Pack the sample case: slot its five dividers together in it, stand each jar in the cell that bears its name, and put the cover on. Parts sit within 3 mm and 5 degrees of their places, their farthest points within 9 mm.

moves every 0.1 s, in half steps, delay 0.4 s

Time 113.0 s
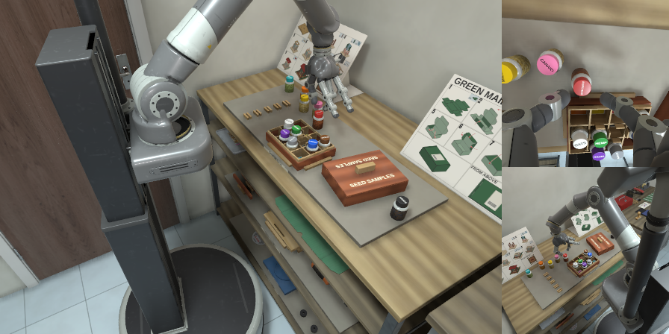C541 R559664528505599491547489412043t500466675i530624657m500532678r470623659e505537473

R502536501t500503500m500496500r500502498e514520508
R500532500t500504500m500495500e512516509
R499524502e508512507
R500514500t500504500m500495500
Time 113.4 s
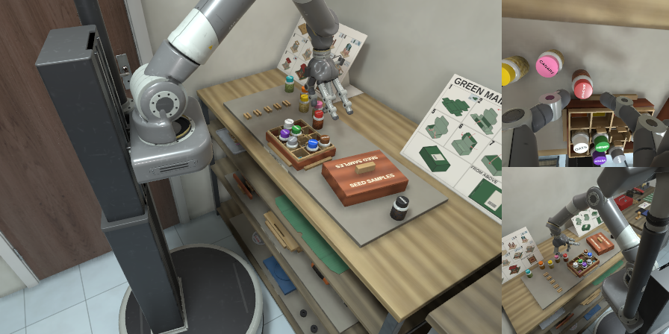C541 R559670529505599491547489412042t500466675i530624657m500532678r470623659e507539473

Rt500504500m500495500
hold
R498498499t500504500m500495500
Rt500501500m500497499
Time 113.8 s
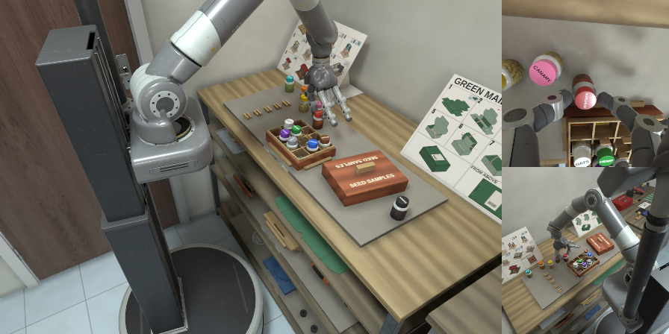C541 R559674529505599491547489413034t500470675i530624657m500527678r470622659e509542475

Rt500505499i500496504m500490497r500499500
R500498500t500509497i500493506m500484494r500496504
R500484500t500511497i500493506m500484494r500493506
R500466500t500512496i500492506m500484494r500493505
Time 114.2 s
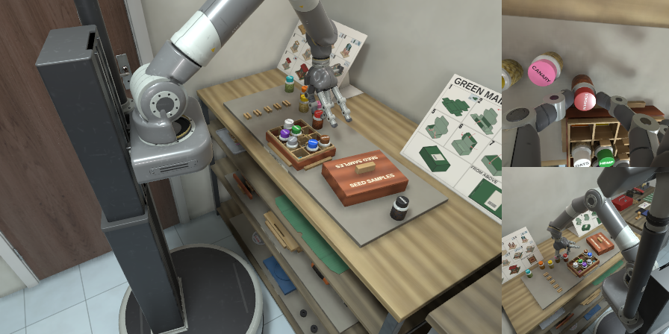C541 R559674529505599491547489412028t500472676i530624657m500524678r470622660e509542475

R500440500i500492506r500493505
R499420497500502500500i500492506r500493505
R495416485500510500500i500492505r500493505
R493430469500520500500i500492505
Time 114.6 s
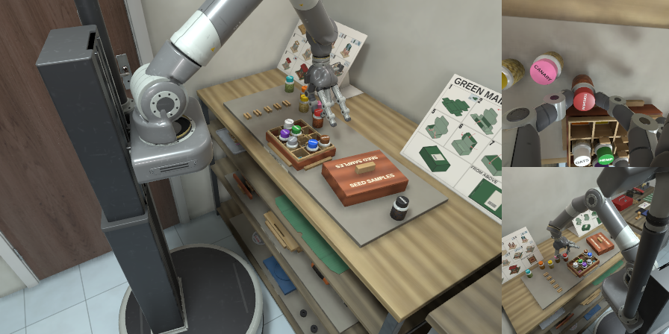C541 R559671529505599491547489412026t500472676i530617663m500522677r470615665e508540474

R489458446499538502500i500492505r500498501e475466466
R485484428499552502500i500492505r500501499e479472466
R485496419499558502500e478472470
R481498417500558500500e477474472
